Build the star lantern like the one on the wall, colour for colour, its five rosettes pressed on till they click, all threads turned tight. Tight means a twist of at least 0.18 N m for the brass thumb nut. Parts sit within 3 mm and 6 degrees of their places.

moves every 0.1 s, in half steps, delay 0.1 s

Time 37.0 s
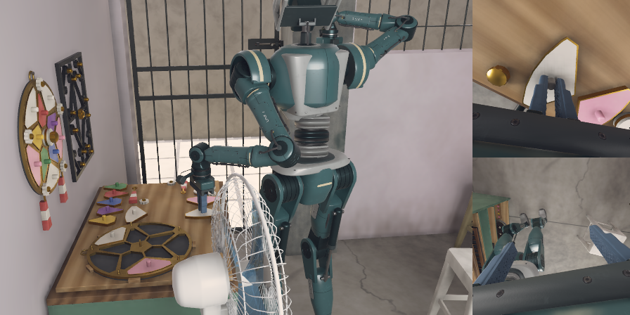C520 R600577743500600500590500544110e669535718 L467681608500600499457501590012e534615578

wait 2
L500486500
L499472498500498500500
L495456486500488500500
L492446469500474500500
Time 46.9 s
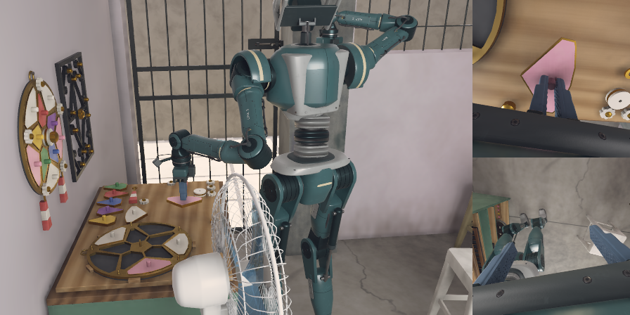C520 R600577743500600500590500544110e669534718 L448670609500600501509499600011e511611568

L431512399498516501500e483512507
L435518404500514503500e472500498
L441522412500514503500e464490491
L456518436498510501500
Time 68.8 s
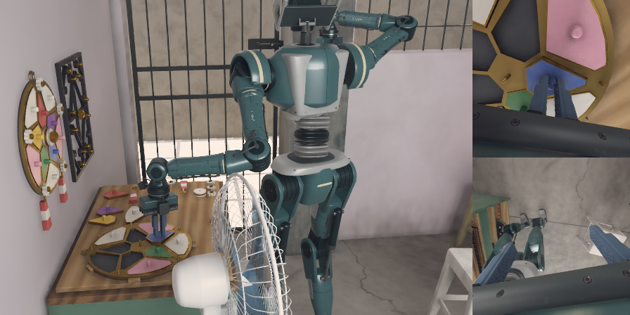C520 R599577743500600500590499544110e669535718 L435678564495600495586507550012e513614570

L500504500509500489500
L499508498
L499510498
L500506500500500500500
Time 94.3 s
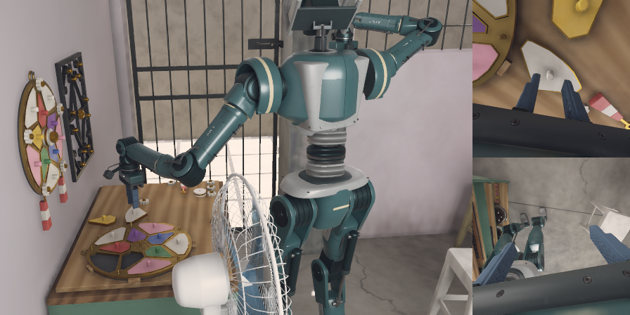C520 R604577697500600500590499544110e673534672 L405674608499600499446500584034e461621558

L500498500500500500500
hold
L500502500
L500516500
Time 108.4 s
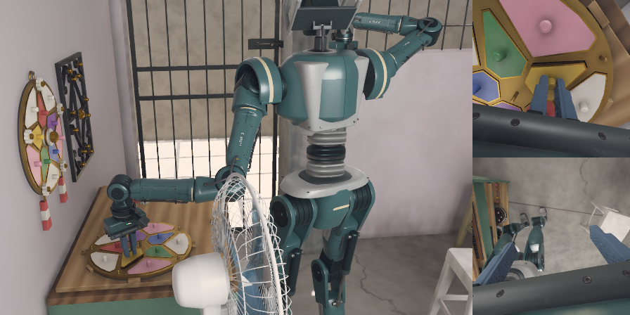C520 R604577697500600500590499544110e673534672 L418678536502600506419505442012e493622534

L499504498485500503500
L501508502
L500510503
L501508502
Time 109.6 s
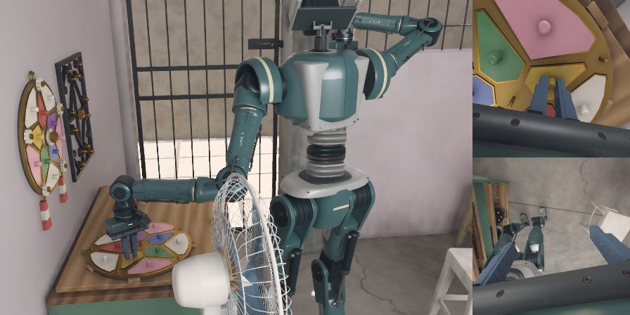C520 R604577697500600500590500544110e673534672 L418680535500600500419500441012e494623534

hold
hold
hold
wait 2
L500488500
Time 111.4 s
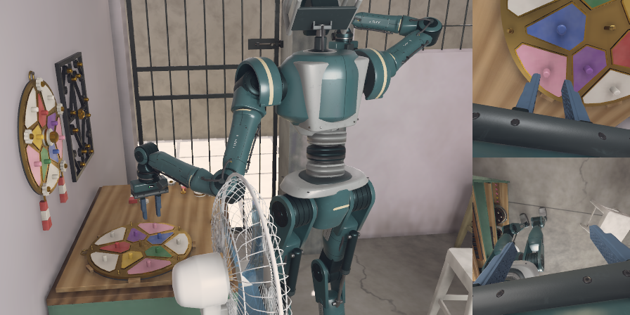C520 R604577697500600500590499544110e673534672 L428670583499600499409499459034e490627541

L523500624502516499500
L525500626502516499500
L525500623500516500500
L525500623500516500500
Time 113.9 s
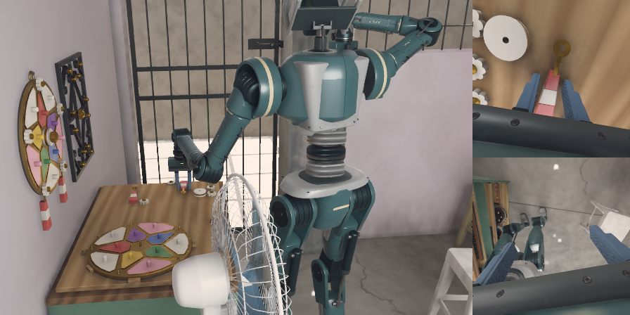C520 R604577697500600500590500544110e673534672 L444683662499600498400499493034e474635594

L500500500500500500466
hold
hold
hold
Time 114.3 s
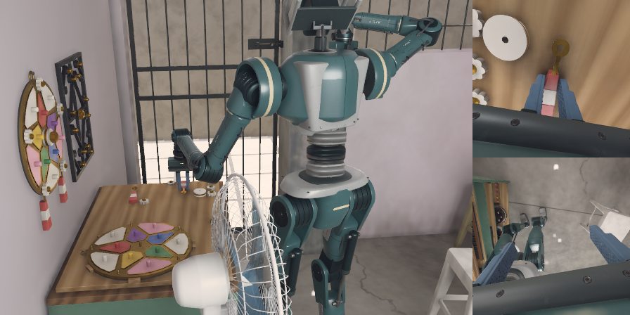C520 R604577697500600500590500544110e673534672 L444683662499600498400499493020e474635594

hold
hold
L503488483500508500500
L507476463500518500500
L514464431500534500500
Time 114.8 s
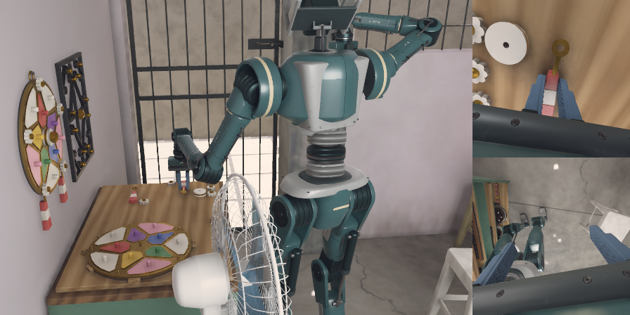C520 R604577697500600500590500544110e673534672 L444681660499600498400498497019e474635593

L519458404500550500500e461474385
L524466386500560500500e457456363
L528478378499564498500e474446358
L528490376499566498500
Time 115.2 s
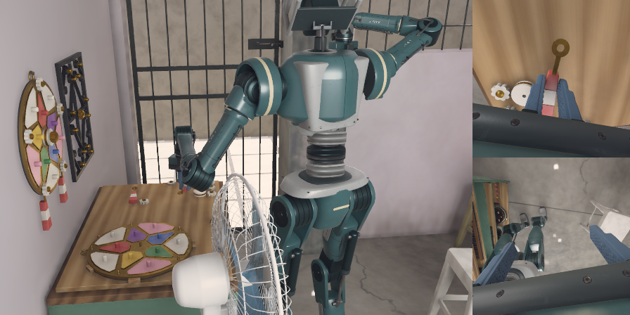C520 R604577697500600500590500544110e673535672 L448674642498600499404498529019e468630570

L528496376500566500500
L528500378500564500500
L527500381500564500500e541428386
L526500382500564500500e561432396
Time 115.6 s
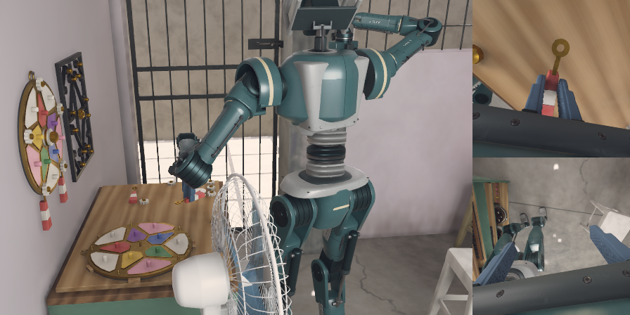C520 R604577697500600500590500544110e673534672 L455673612498600501434498575019e467614541

L525502381498562501500e569426405
L525506385498560501500e588438421
L524512391498558501500e607456437
L518518413498546501500e589472460
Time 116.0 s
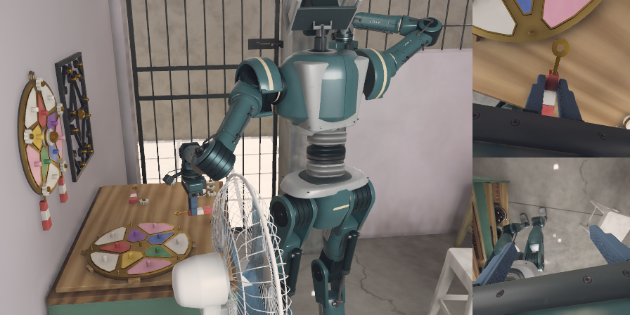C520 R604577697500600500590499544110e673534672 L460674587499600502474498597019e483599520

L512522445497528500500e560492481
L506520474499514498500e540512498
L503516490e527518503
L500510497e512512503
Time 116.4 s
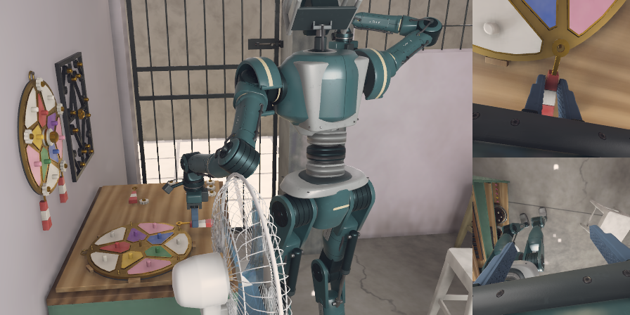C520 R603577697500600500590499544110e673534672 L463678577499600501493499600019e498597515

hold
hold
hold
L501502502500502500500e504506502
L501506502500504500500e509514506
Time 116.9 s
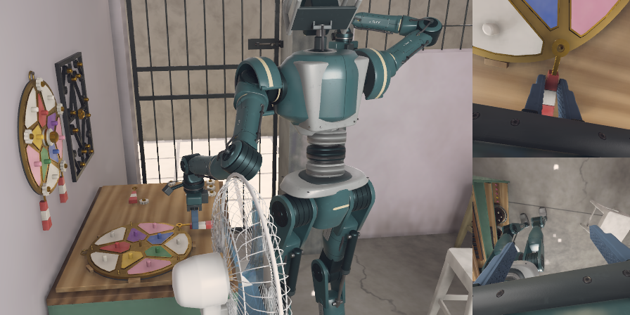C520 R604577697500600500590499544110e673534672 L463679577499600501493499600019e500599515

L500512500e513520508
L500514500e514520509
Le509512506
L502502499
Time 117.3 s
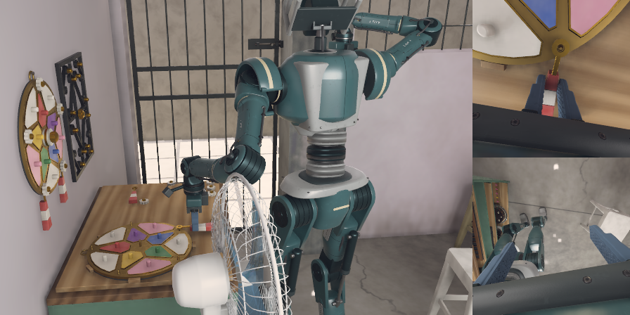C520 R604577697500600500590500544110e673535672 L463681577499600501494499600019e503602517

hold
L500500500
hold
L498502501499500498500e505510506
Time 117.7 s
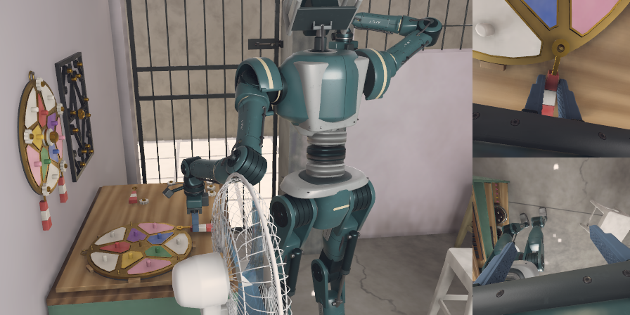C520 R604577697500600500590500544110e673535672 L463681577499600501495499600019e503602517

L498506501e511518509
L498510501e514520509
L500512500e516518508
hold
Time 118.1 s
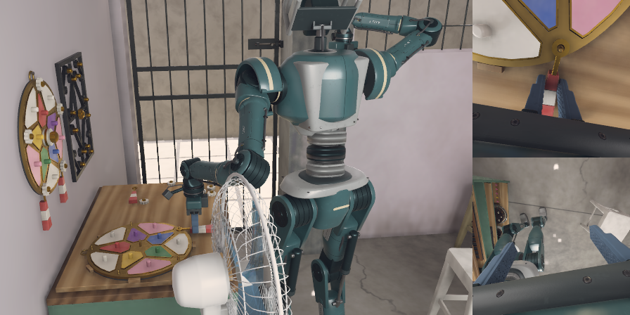C520 R604577697500600500590500544110e673535672 L462683577500600501495499600019e505606518

hold
hold
L500502500500500500512
hold
hold
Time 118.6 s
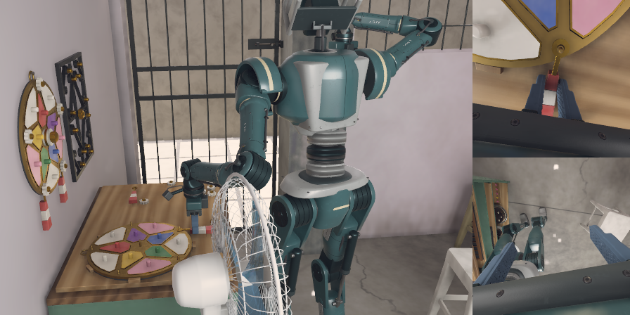C520 R604577697500600500590499544110e673534672 L463683577500600501495499600022e506607519

hold
hold
hold
L500486500e508502501
L501474502e514504502
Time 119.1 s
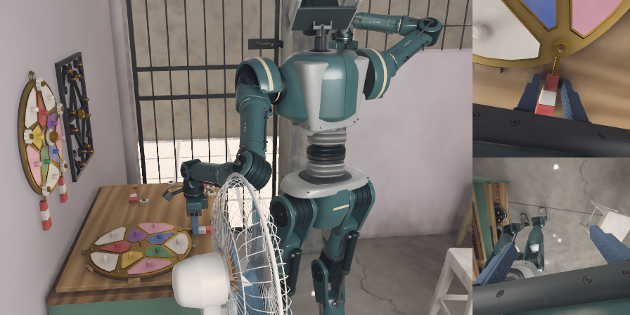C520 R604577697500600500590499544110e673534672 L463683577500600501495499600031e506607519

L502462516500504500500e507512507
L499454536500512500500e483516510
L499458570500524500500e444524521
L500470599500534500513e412536539
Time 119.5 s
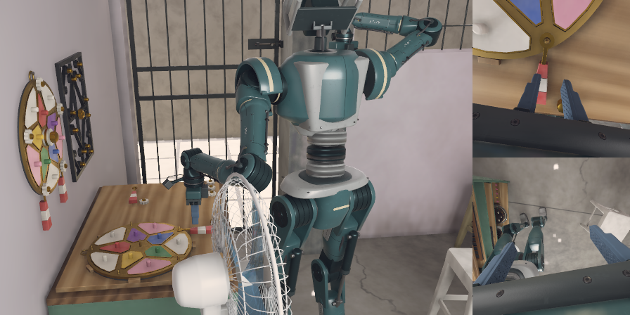C520 R604577697500600500590500544110e673535672 L463676581500600501499499600031e507609520

L500484616500540500500e396548561
L504496621500542500500e396550578
L506500624500544500500e393540590
L508500623500544500500e391524599
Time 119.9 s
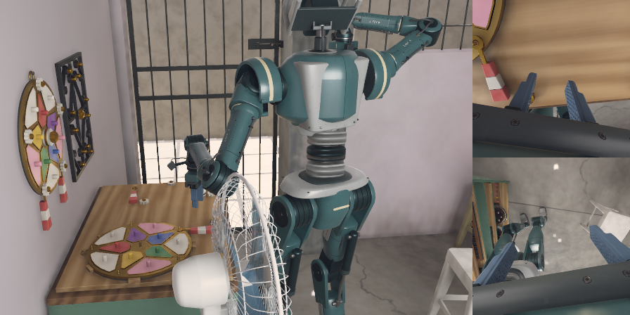C520 R604577697500600500590499544110e673535672 L463672605500600501527500596044e486618532

L510500619500544500500e397510607
L513500617502544499500e421510612
L516500614502544499500e440510615
L521500614502544499500e463514616
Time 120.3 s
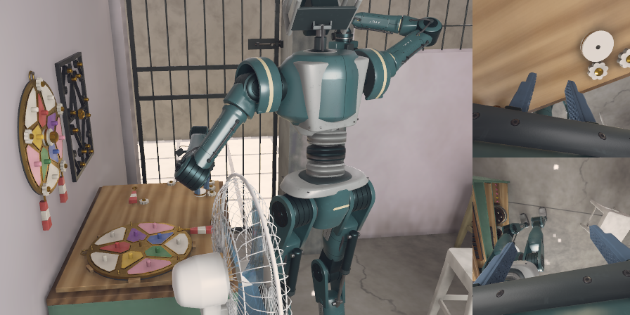C520 R603577697500600500590499544110e673534672 L465672633499600500560501580044e465622556

L521506614502544499500e473510616
L523512610502542499500e488510610
L521518594502536499500
L520520572502530499500
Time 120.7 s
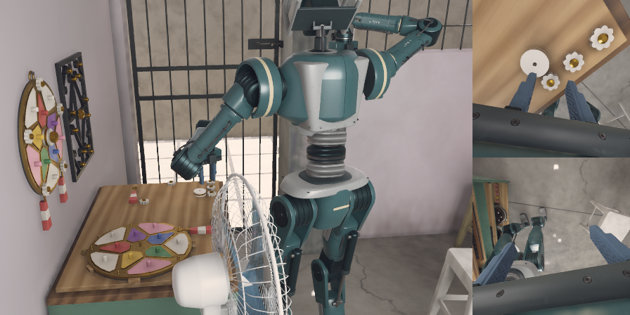C520 R604577697500600500590499544110e673535672 L469673657499600499582501557044e458625581

L513518542502518499500
L506514518
L501508504
hold
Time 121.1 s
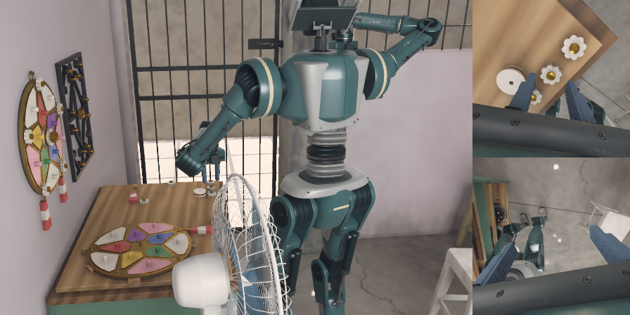C520 R604577697500600500590499544110e673534672 L471677665499600500588501548044e460626591

hold
L500512500500504500500
L499526498500506500500
L499530498
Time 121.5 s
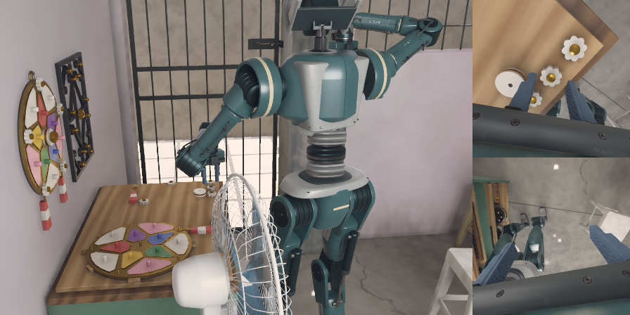C520 R604577697500600500590500544110e673535672 L471679665499600500589501546044e460626591

L500530500
L500520500
L500510500
hold
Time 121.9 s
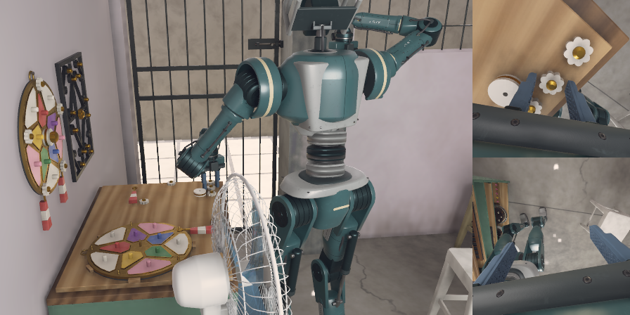C520 R604577697500600500590500544110e673535672 L471684665499600500589501546044e461627590

hold
L501500502500500500460
L500500500500500500460
L500500500500500500460
L500500500500500500465
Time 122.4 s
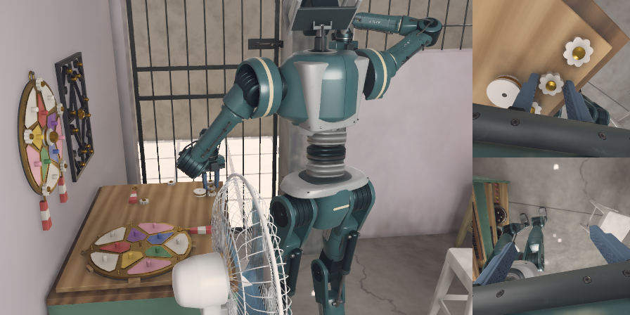C520 R604577697500600500590500544110e673535672 L471684665499600500589501546035e462627590

hold
hold
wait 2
L500488500
L500474497
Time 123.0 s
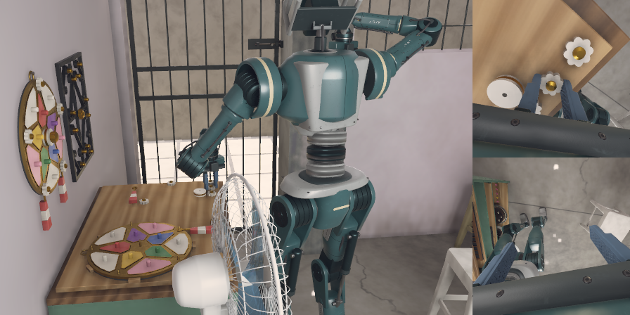C520 R604577697500600500590499544110e673535672 L471684665499600500589501546030e462627590

L495458484500496500500
L491450467500492500500
L483454436500484500500
L476464406500476500500
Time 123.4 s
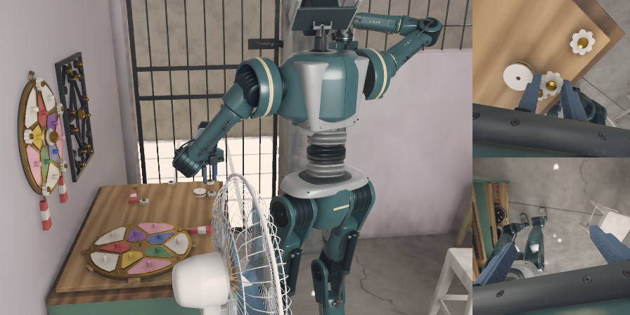C520 R604577697500600500590500544110e673535672 L470675660499600500587501550030e459625587

L473480388499472498500e483462389
L471494382499470498500
L472502380498470501500
L472502384498472501500e477404393
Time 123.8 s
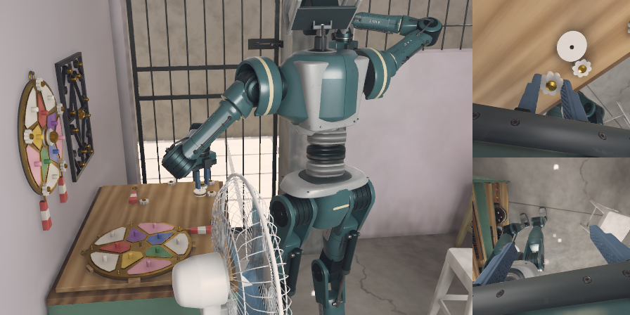C520 R604577697500600500590500544110e673534672 L464671635499600501574500567030e454616564

L477500400499476498500e476396419
L481500420499480498500
L484502430500482500500e501430450
L484502427500482500500e538470433
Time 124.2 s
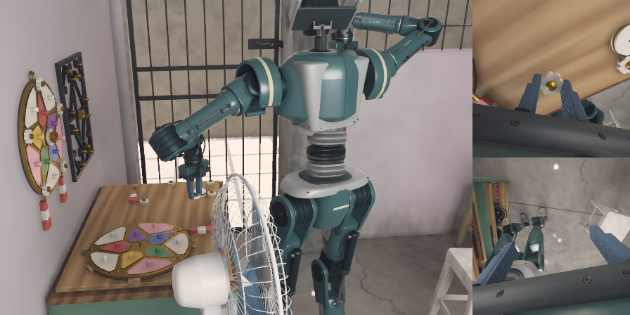C520 R604577697500600500590500544110e673534672 L459671617500600501563500578030e450596545

L482502417500480500500e585512413
L476502406498476501500e617534410
L471506395497474502500e642544419
L470512388497472502500e653546438
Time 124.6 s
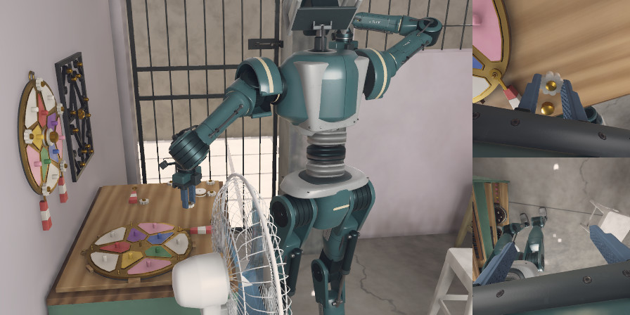C520 R604577697500600500590500544110e673534672 L455671597500600501548499587030e466595528

L475518397498474501500e636542466
L480522415500480500500e605538488
L490522448499488498500e566534502
L496518478498494501500e532524506
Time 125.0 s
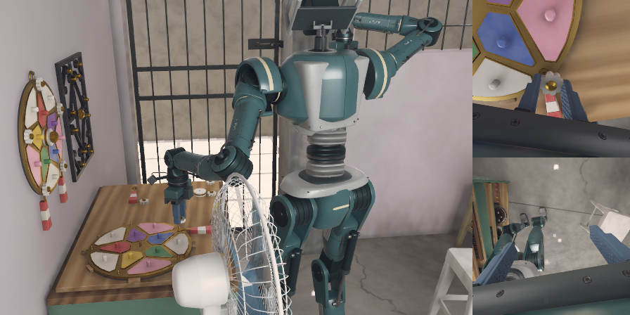C520 R604577697500600500590500544110e673534672 L450675577500600501533499594030e494603519

L498510497498498501500e512514506
L500504500
hold
hold
L500502500e504508505
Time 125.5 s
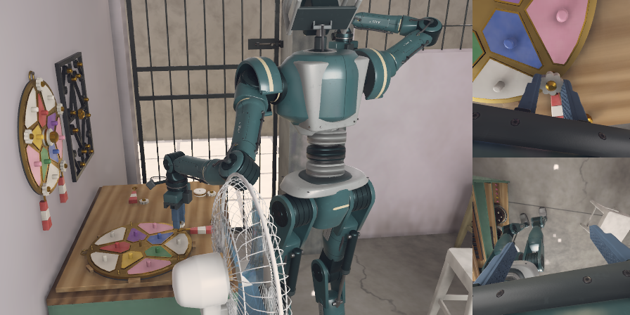C520 R604577697500600500590499544110e673534672 L450677576499600500531500595030e499607520

L500504500499500498500e506514508
L500508500e508518511
L500510500e510518510
L500510500e507512507
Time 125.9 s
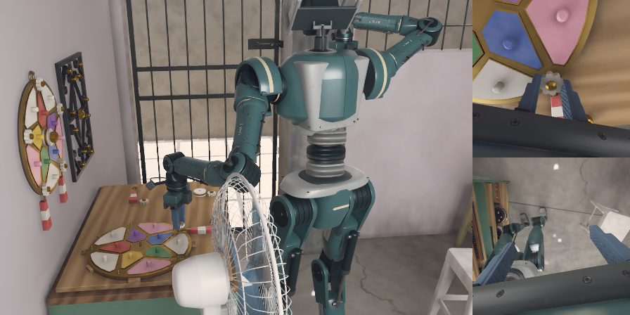C520 R604577697500600500590500544110e673534672 L450678576500600500531500595030e500609521

L500508500
hold
L500502500
hold
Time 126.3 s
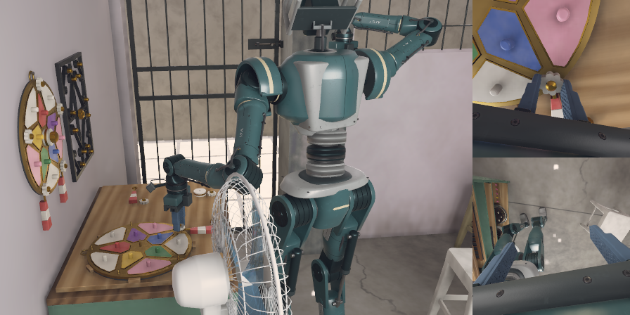C520 R604577697500600500590499544110e673534672 L450679576500600500531500595030e501611522

hold
L500506500
L500510500
L500512500
L500514500
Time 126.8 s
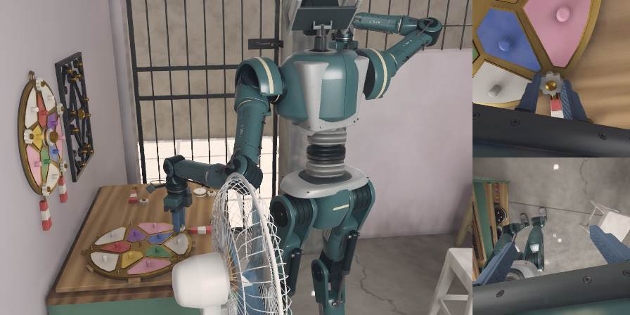C520 R604577697500600500590500544110e673534672 L450680576500600500531500595030e501611523

hold
hold
L500506500
L500498500500500500500
L500496500
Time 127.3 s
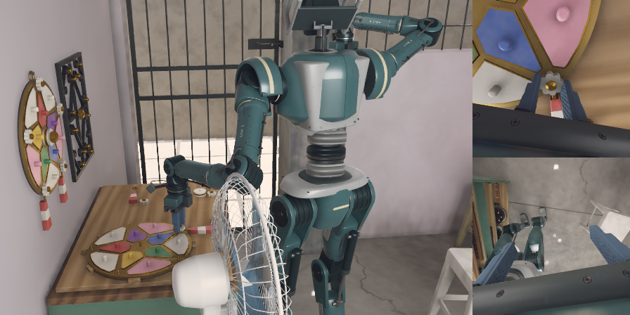C520 R604577697500600500590500544110e673534672 L450680576500600500532501595030e501611523

hold
hold
hold
L500498500500500500512
L500500500
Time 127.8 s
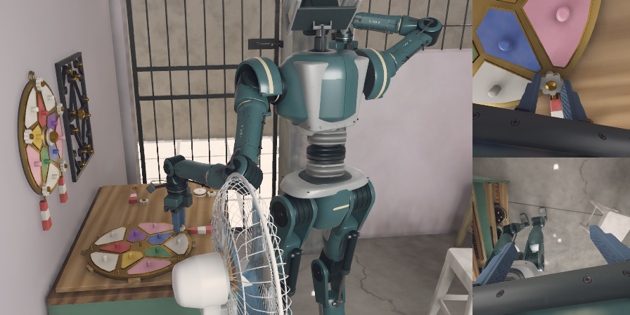C520 R603577697500600500590499544110e673534672 L450680576500600500531500595030e501611522

hold
hold
hold
L500490500
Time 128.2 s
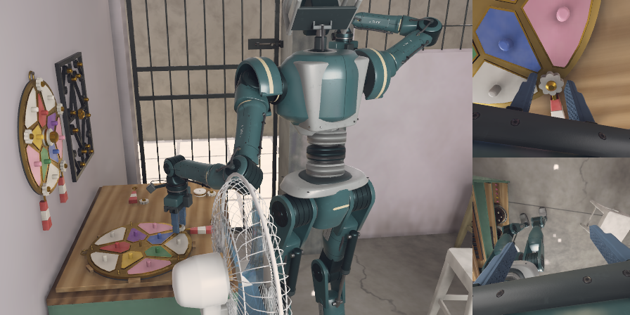C520 R604577697500600500590499544110e673534672 L450680576500600500531500595042e501611522

L500478503
L502466513
L505462531500502500500
L510468565500504500500
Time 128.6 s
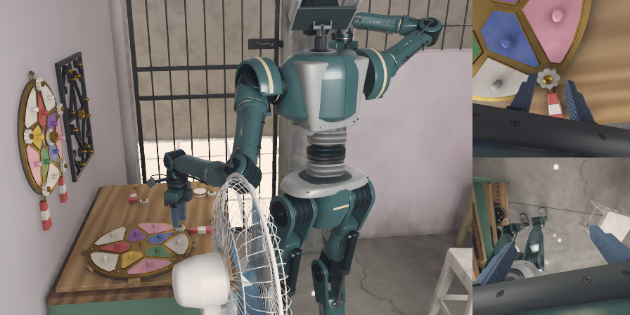C520 R604577697500600500590499544110e673534672 L450674578500600500532500595042e500610522

L514480594500504500518
L516490610500506500500
L519498617500506500500
L518500620500506500500e414530575
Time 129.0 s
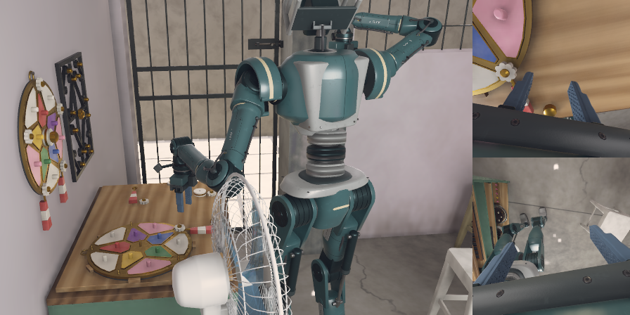C520 R604577697500600500590499544110e673534672 L453671599499600499535501594058e489617530

L518500620502506499500e399512579
L518500620502506499500e400504587
L519500617502506499500e417506600
L519504617502506499500e446514609
